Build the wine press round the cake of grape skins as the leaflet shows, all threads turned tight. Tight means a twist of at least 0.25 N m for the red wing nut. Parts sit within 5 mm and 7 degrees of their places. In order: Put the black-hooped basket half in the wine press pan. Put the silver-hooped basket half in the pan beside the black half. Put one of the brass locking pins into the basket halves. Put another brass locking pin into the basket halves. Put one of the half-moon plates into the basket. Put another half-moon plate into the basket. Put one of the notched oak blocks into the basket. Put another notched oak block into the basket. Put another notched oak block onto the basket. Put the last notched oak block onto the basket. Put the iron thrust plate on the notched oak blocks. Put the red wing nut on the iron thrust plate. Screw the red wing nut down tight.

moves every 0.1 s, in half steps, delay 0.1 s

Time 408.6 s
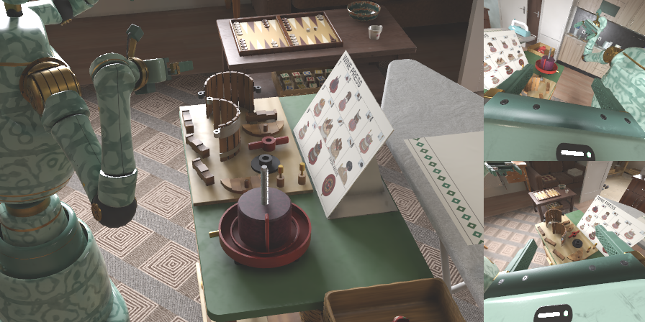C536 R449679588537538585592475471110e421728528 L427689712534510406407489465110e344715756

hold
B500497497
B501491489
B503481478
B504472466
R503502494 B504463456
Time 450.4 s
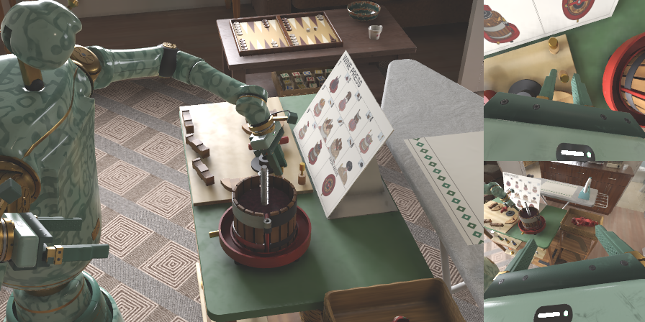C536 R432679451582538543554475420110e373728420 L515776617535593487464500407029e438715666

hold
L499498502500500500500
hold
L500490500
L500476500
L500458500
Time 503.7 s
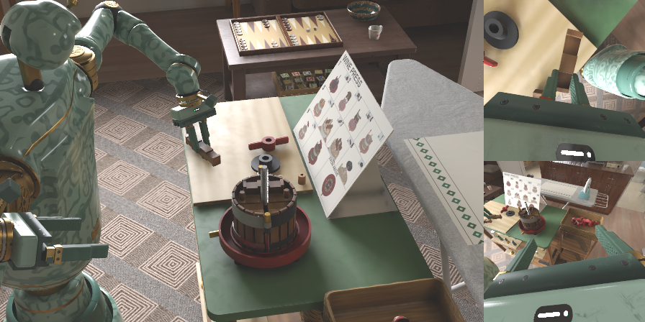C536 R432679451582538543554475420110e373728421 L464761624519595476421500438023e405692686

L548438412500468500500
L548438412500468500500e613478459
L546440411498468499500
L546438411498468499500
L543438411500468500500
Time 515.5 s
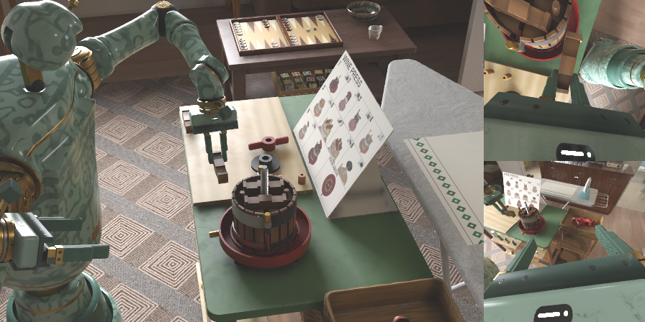C536 R432679451582538543554475420110e373728420 L476745585505595470402500482023e445686665

L561482424498516499500
L579498446498514499500
L576510475498510499500
L561514496498506499500
L533510504
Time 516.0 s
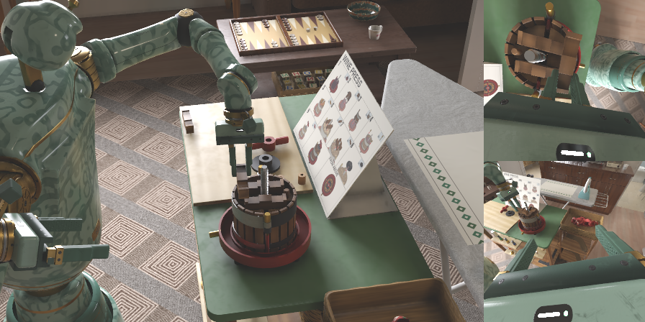C536 R432679450582538543554475420110e373728420 L492743570501595469400499494023e457685650

L512504505
hold
hold
L500506503
L500512506
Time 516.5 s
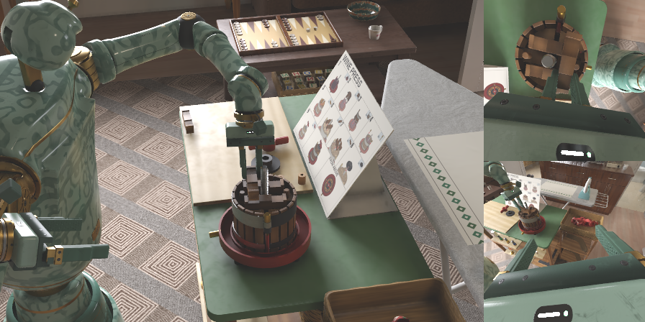C536 R432679451582538543554475420110e373728420 L495744570502595469400500494023e457686650

L500514503
L499514502
L500514500
L500512500
L500510500
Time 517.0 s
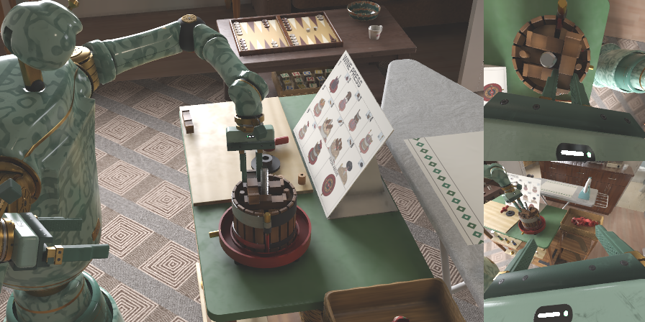C536 R432679451582538543554475420110e373728420 L495748570502595469400500494023e457688650

L499506502
hold
hold
hold
L500500500500500500510
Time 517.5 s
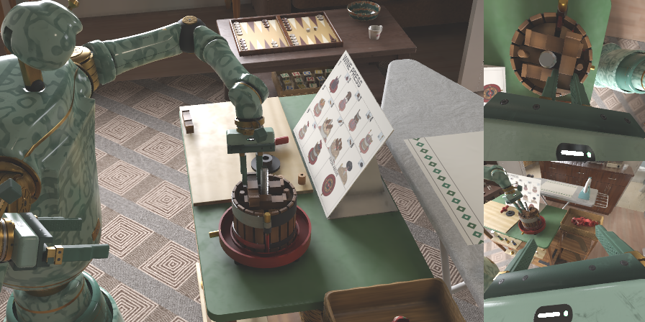C536 R432679451582538543554475420110e373728420 L495750571502595469400500494023e457688650

L500500500500500500508
hold
hold
L497492500
L497480500
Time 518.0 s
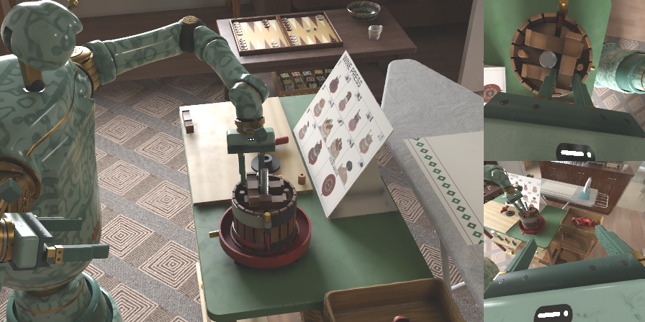C536 R432679451582538543554475420110e373728420 L495749571502595469400500494031e457688650

L499456502
L500426500
L493424518
L479448550500498500500
L469478581
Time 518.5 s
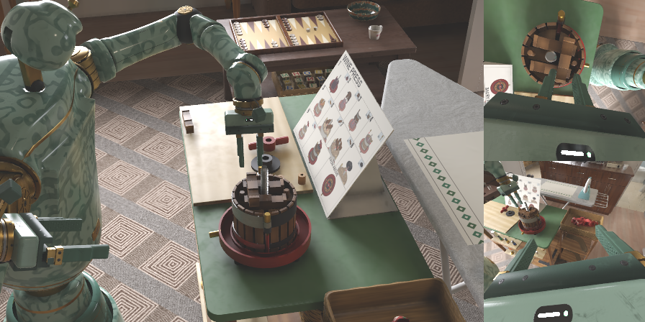C536 R432679450582538543554475420110e373728420 L493735575502595469400500494031e454681654

L462506596500498500500
L458524603502496501507e427512577
L458532603e420514574
L458532603502498501500e414516569
L457532605500496503500
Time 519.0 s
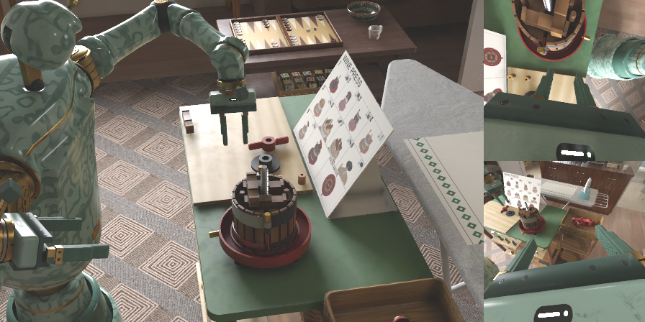C536 R432679451582538543554475420110e373728421 L483739601503595469400501491038e434684674

L457532605
L458532603500496500500
L458532603
L458532603502496501500
L459532602
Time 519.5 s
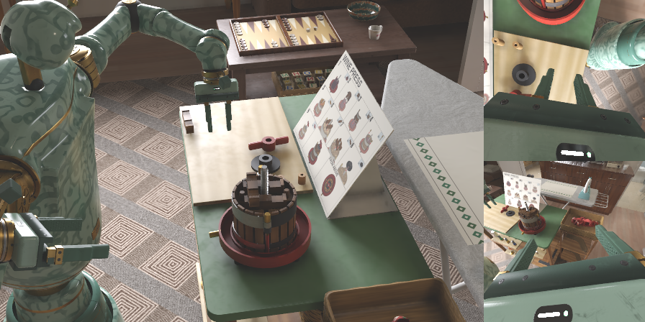C536 R432679451582538543554475420110e373728421 L472748628504595469401500487038e409690685

L461530603502496501500
L459530604
L458530603502496501500e427514506
L458530603e432516503
L461530603500496500500
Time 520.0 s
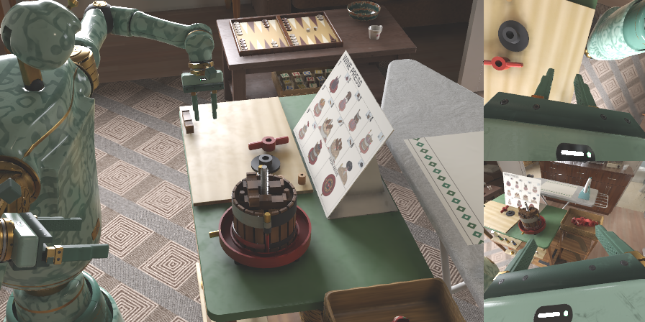C536 R432679451582538543554475420110e373728420 L461756656504595469401500485038e388694687

L461530603500496500500
L459530604503496500500
L461530603e469504497
L459530602502496501500
L459532602
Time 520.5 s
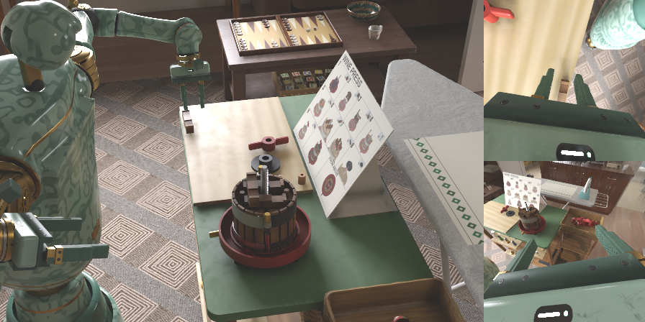C536 R432679451582538543554475420110e373728421 L451763683506595469402500481038e378694687

L459536602502496501500
L469540584
L481542554e512510502
L492534525
L498516509
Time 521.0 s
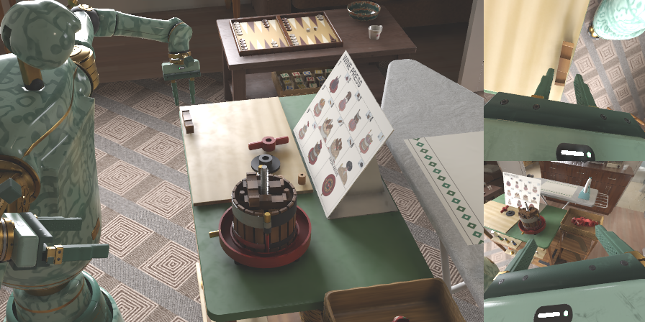C536 R432679451582538543554475420110e373728421 L443773701505595469402499480038e380695687

hold
L500500500501498498500
hold
L501500498500500500500
L503506500
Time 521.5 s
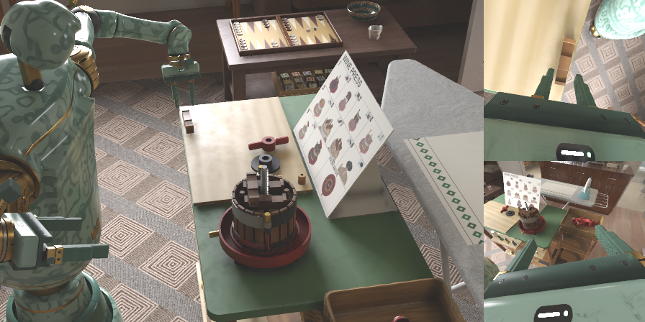C536 R432679451582538543554475420110e373728421 L443774701506595470402500479038e380695687

L503522500
L503538500
L501544498
L501538498
L500524500
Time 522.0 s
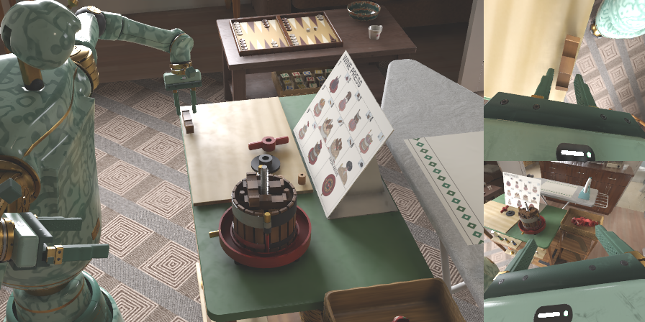C536 R432679451582538543554475420110e373728421 L444783701506595470402499479038e384696687

L500512500
hold
hold
hold
L499498502500500500462
hold
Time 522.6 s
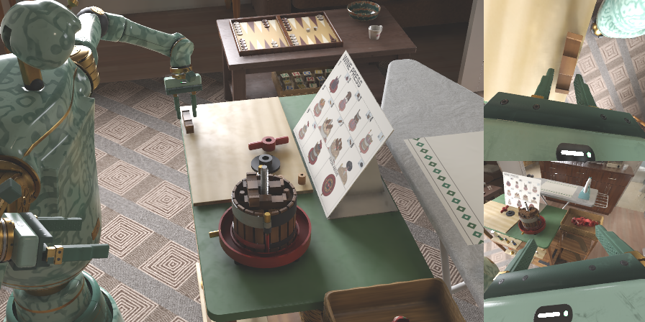C536 R432679451582538543554475420110e373728421 L444784701506595470402499479027e385696687

hold
hold
L498494499
L498482499
L500466500
L500450500
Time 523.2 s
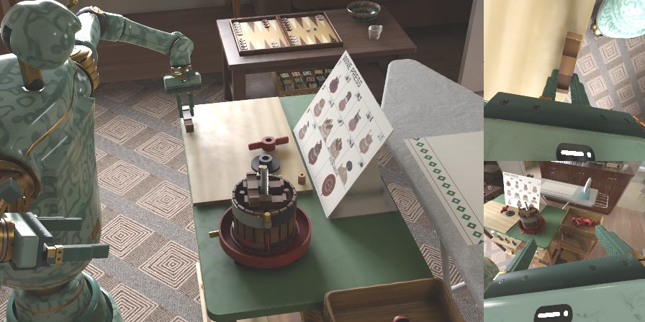C536 R432679451582538543554475420110e373728421 L444782701506595470402500479023e383696687

L498454499e480500499
L498476499
L500494500
hold
hold
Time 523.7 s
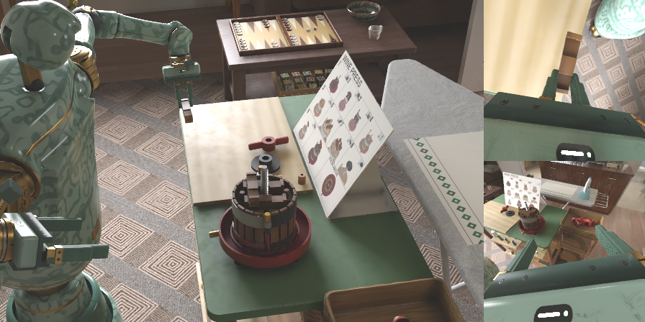C536 R432679451582538543554475420110e373728420 L444775701506595470402499479023e381696687

hold
hold
L501500498
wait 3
L501478496
L507456485
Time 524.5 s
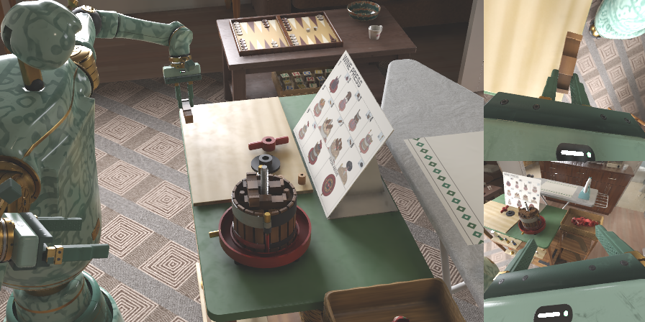C536 R432679451582538543554475420110e373728420 L444775700506595470402499479023e380695687

L523448457500502500500
L540454427499504502500
L550462409499504502500
L553468403e523504504
L551470405500504500500e531506503
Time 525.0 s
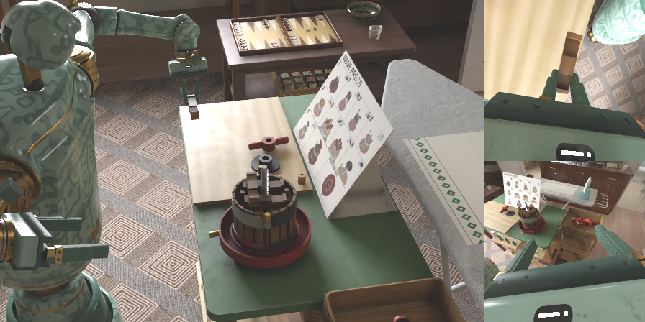C536 R432679451582538543554475420110e373728420 L453763685505595470402499481023e382694687

L554470404
L554472404498504499500
L553472403
L551472405498502499500
L553472406498502499500
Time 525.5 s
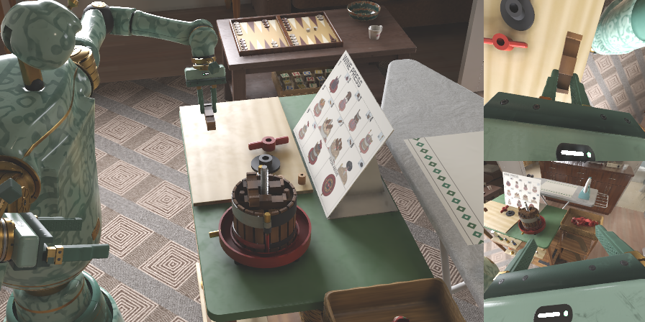C536 R432679451582538543554475420110e373728421 L467756659504595470401499484023e395693687

L554472404500504500500
L554472404
L553472403498504499500
L554472404
L554472404498502499500e589480465
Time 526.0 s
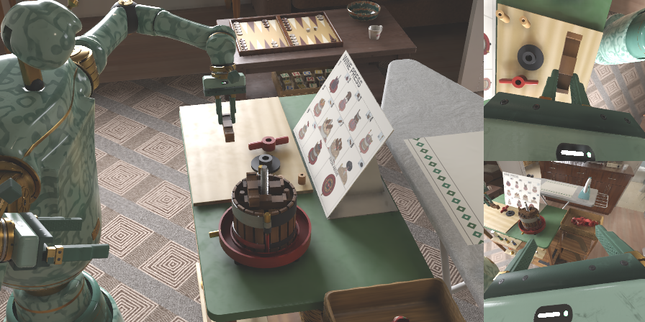C536 R432679451582538543554475420110e373728421 L481749634503595470401499487023e417690683

L553472406500502500500e585476461
L551472405500504500500
L551472405
L554472404498504499500
L554472404
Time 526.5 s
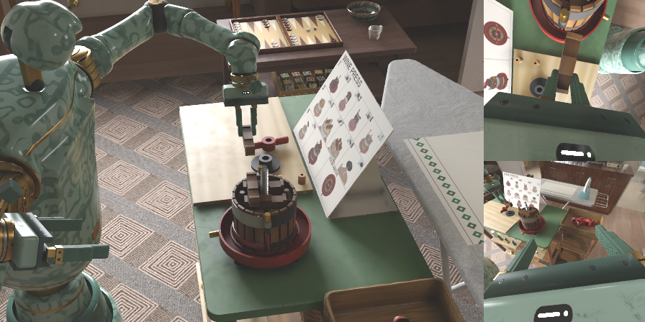C536 R432679451582538543554475420110e373728420 L495742609502595470401499489023e440685669

L554472404
L554472404500502497500
L553472403498504499500
L548478405498504499500
L531504414
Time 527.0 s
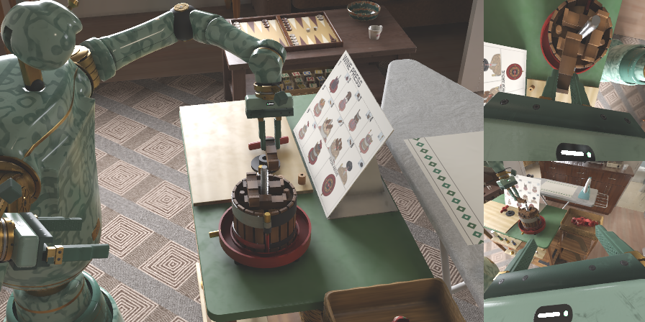C536 R432679451582538543554475420110e373728420 L509735583501595470400499492023e457681648

L511530428500502497500
L491546458
L480544486
L482530500
hold
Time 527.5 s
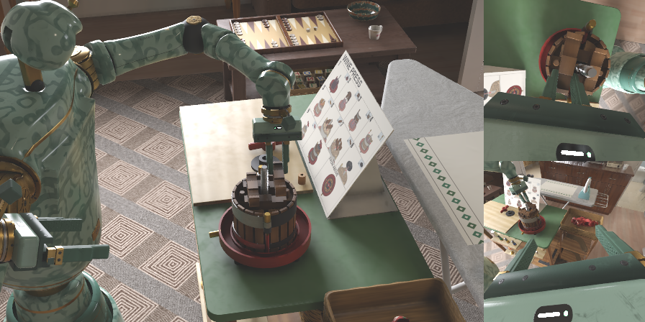C536 R432679451582538543554475420110e373728420 L509744570502595469400500493023e461686643

hold
hold
hold
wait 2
L500498503
hold
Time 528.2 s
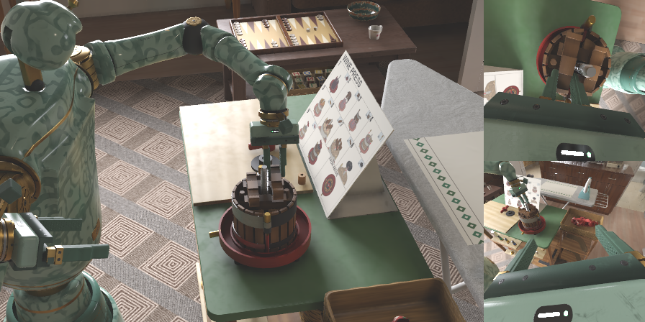C536 R432679451582538543554475420110e373728420 L509744571502595469400500494023e461686643

hold
hold
L500506500
L499512502
L499514502
L499512502
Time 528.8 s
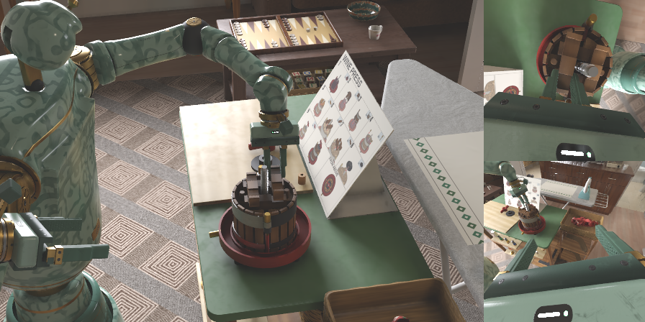C536 R432679451582538543554475420110e373728420 L509746571502595469400500494023e461687643

L500512500
L498514499
L498510499
L499506502
L499502502
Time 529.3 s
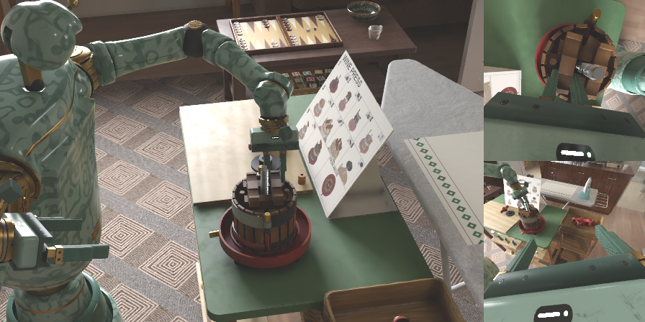C536 R432679451582538543554475420110e373728420 L509749571502595469400500494023e461689643

hold
hold
L500500500502502501510
L500500500502502501508
L500498500500500500500
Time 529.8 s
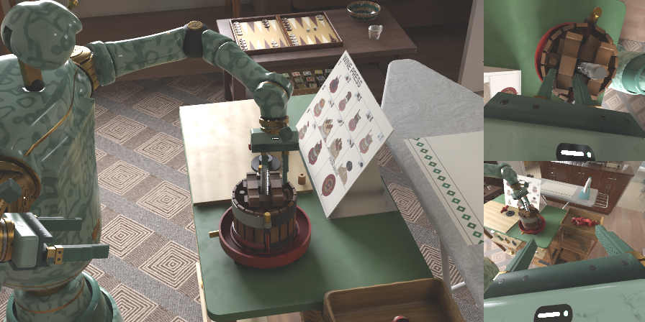C536 R432679451582538543554475420110e373728420 L509750571501595470400499494032e461689642

hold
L499492502
L500482500
L500458500
L497430500
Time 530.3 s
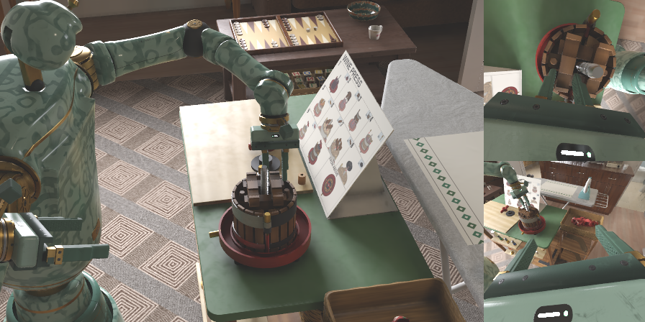C536 R432679451582538543554475420110e373728420 L509745571501595469400499494031e461687643

L497426510500494500500
L497448529498484499500e483470527
L497480550497474500500
L497510563497466500500
L497528566497462500521
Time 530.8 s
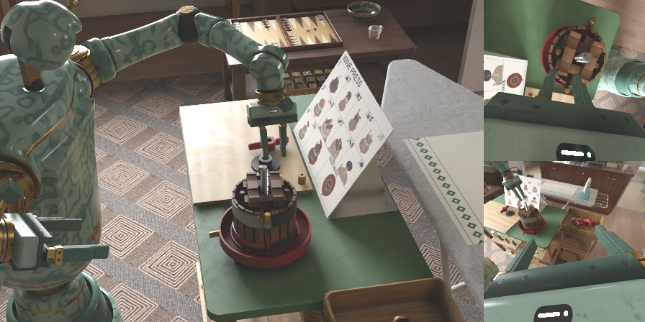C536 R432679451582538543554475420110e373728420 L509736580507595469403500477031e456682651

L496536564497462500500
L496538564497462500500
L497538566498462499500
L497538568498462499500
L497536566497462497500
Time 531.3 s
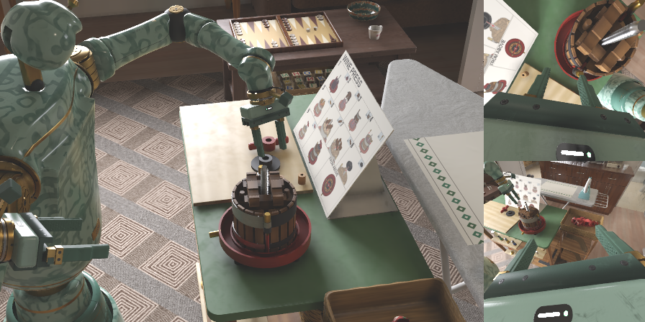C536 R432679451582538543554475420110e373728420 L508745597519594471417499445052e446687664

L496536564497462497500
L497536566498462499500
L496538567498462499500
L496538567500462497500
L495538569500462497500
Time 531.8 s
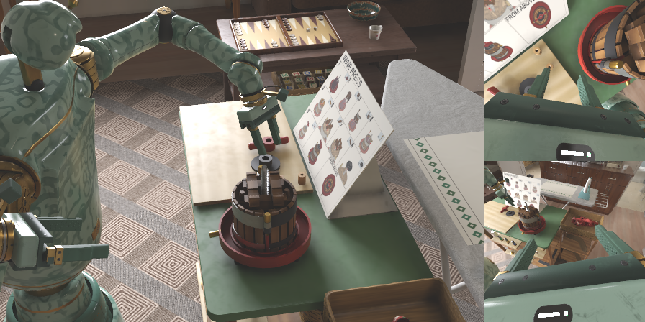C536 R432679451582538543554475420110e373728420 L507755615530593478440500420052e436692673

L496538567500462497500
L497538568500462497500
L496538567500462497500
L496540567500460497500
L496540564498460496500
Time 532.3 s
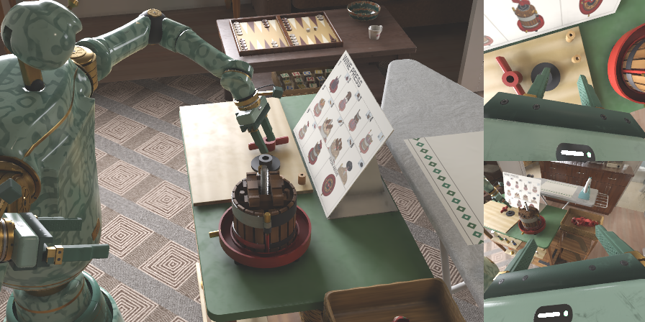C536 R432679451582538543554475420110e373728420 L506766632538592489472500404052e427696678

L498542553500468497500e486504507
L497544534501480498500
L498532514501490498500
L498516506
hold
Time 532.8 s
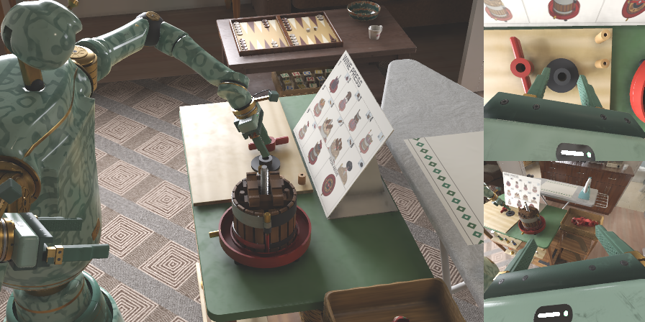C536 R432679451582538543554475420110e373728420 L506775640541591495489500401052e426697678

L499498502500500500500
L500498500
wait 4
L500498497
hold
hold
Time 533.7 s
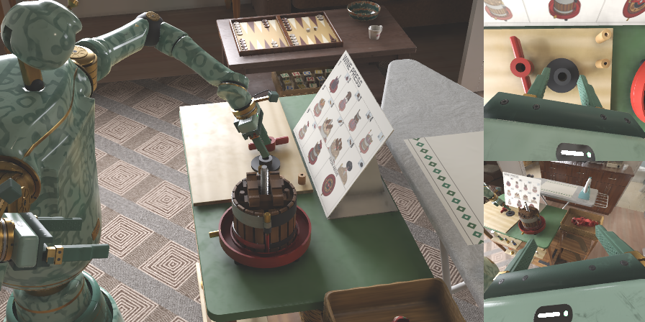C536 R432679451582538543554475420110e373728420 L506775640541591495489500401052e426697678

hold
L499516502
L499532502
L497544500
L500544500
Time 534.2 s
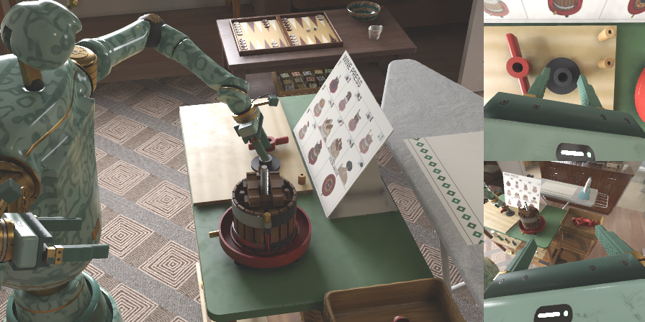C536 R432679451582538543554475420110e373728420 L506780640540591495488500401052e427699678

L499532502
L499518502
hold
hold
hold
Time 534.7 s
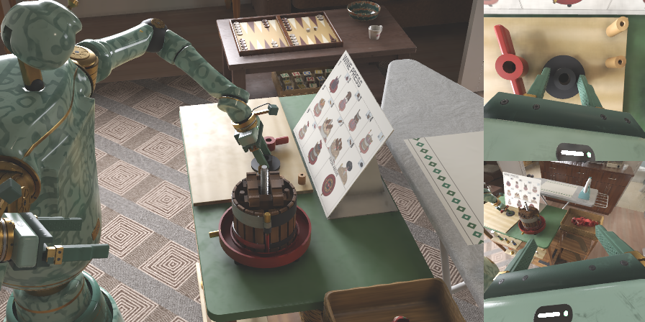C536 R432679451582538543554475420110e373728420 L505785640540591495488500401052e428701677

L500500500500500500460
L500500500500500500460
L498498499500500500460
L498498499500500500490
L500492500500500500490
L500480500500500500490
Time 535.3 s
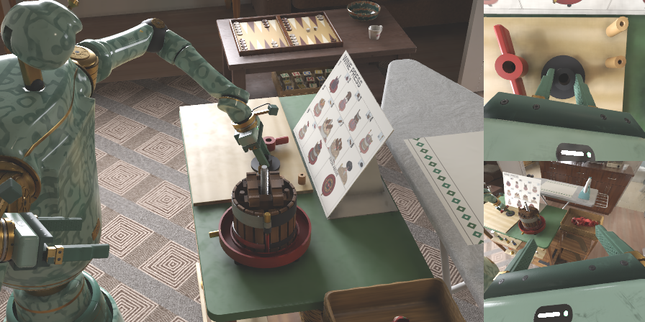C536 R432679451582538543554475420110e373728420 L505785640540591495489500401037e428701677

L500462500
L498446499
L498450499
L500470500
hold
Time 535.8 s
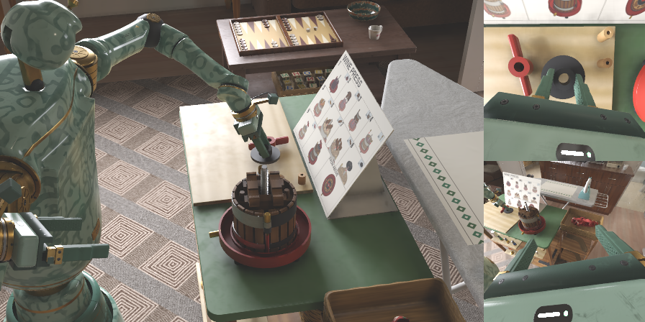C536 R432679451582538543554475420110e373728420 L505776640540591495489500401037e426698678

hold
hold
L498474496500502500500
L499452486500504500500
L498432462500506500500
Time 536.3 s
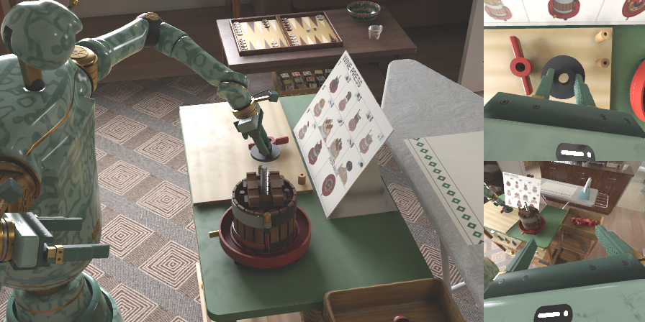C536 R432679451582538543554475420110e373728420 L506771639540591495487500401037e425697679

L497424435498508499500
L497424417500508500500e531476484
L496426411500508500500e539474478
L496430408500508500500e542476475
L496430405498508499500e548476467
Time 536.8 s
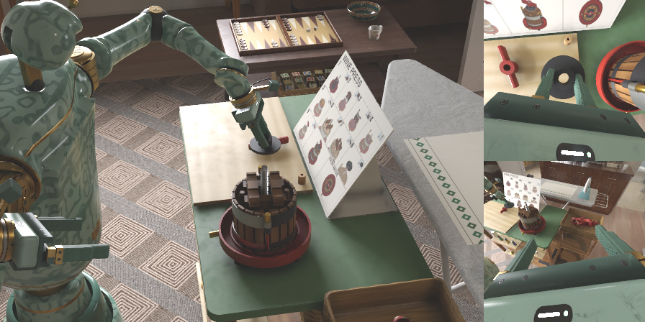C536 R432679451582538543554475420110e373728421 L505753619540591492481500402037e433691675

L496434408500508500500
L496432408500510500500
L496430408498510499500
L493430408498508499500
L496432408500508500500
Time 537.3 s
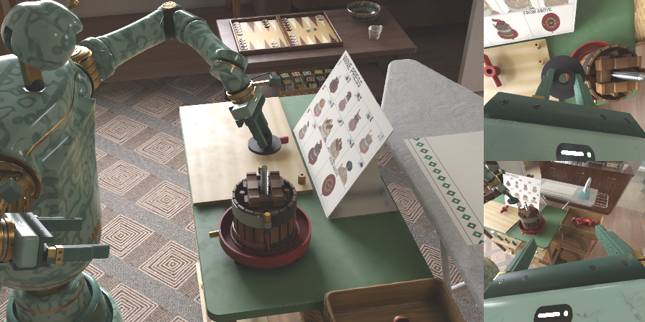C536 R432679451582538543554475420110e373728420 L504736595539591489474500404037e446684664

L496432408500508500500
L496432408498508499500
L495436410500508497500
L495458412500508497500
L497486419500508500500
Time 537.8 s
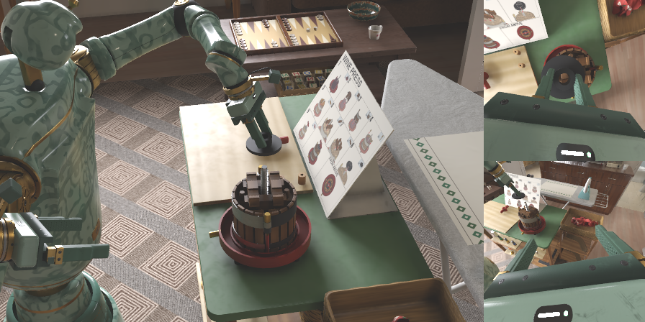C536 R432679451582538543554475420110e373728420 L503720571539591486467500406037e457675647

L498520449500506500500
L499538483498504499500
L499530502
hold
L497498500
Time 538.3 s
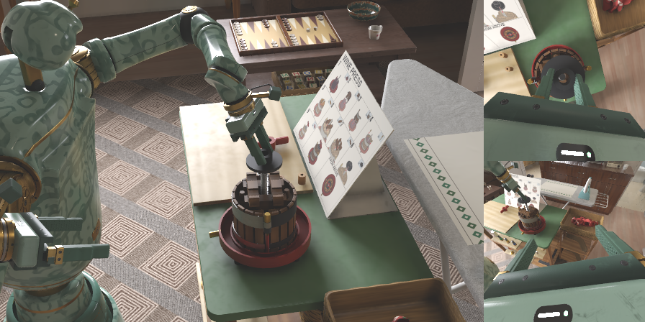C536 R432679451582538543554475420110e373728420 L503726564538591485464500407037e460678642

hold
hold
L499500502
L499504502
L500508500
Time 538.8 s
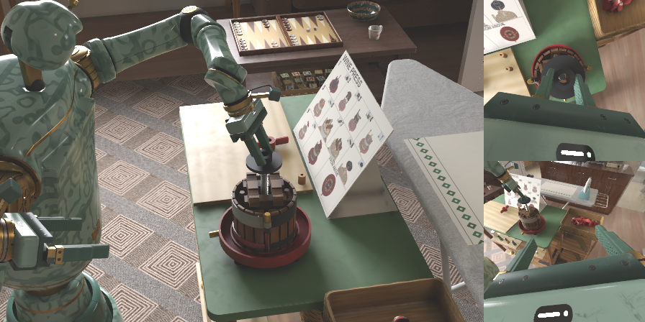C536 R432679451582538543554475420110e373728420 L503727564538591485464500407037e460679642

L500508500
L499508502e499498502
L497510500
L497510500
L497512500
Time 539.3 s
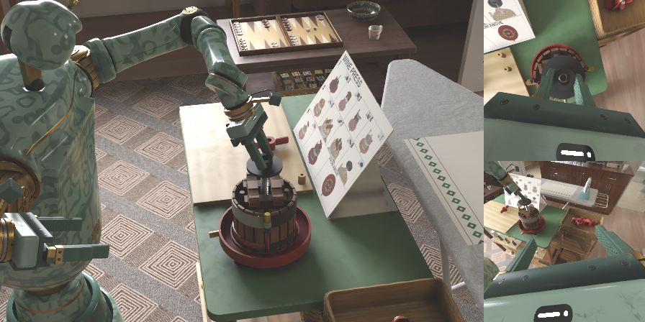C536 R432679451582538543554475420110e373728421 L503731564538591485464500407037e460680642

L499514502
L499518502
L499524502
L498526499
L498526499
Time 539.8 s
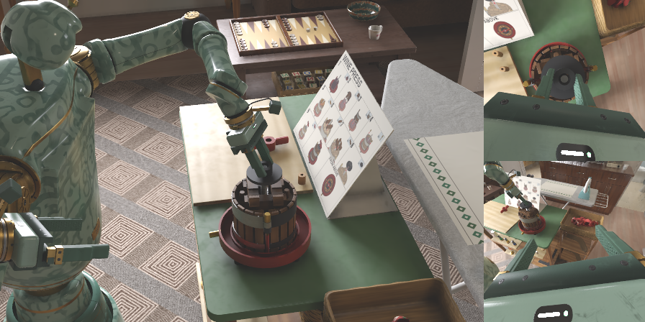C536 R432679451582538543554475420110e373728421 L503737564538591485464500407037e461683642

L497526500
L499522502
L499516502
L499508502
L497502500
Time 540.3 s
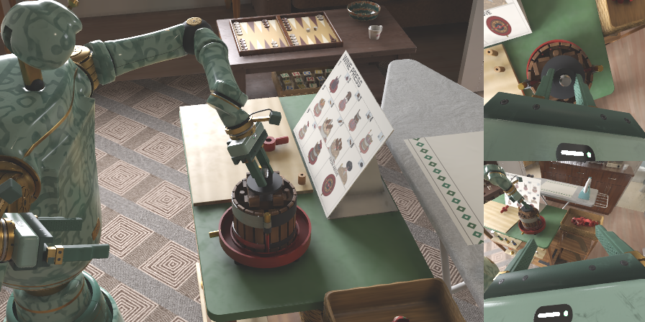C536 R432679451582538543554475420110e373728421 L503743564538591485464500407037e461686642

hold
L498498499
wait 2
L499498502500500500510
L499498502500500500508
hold
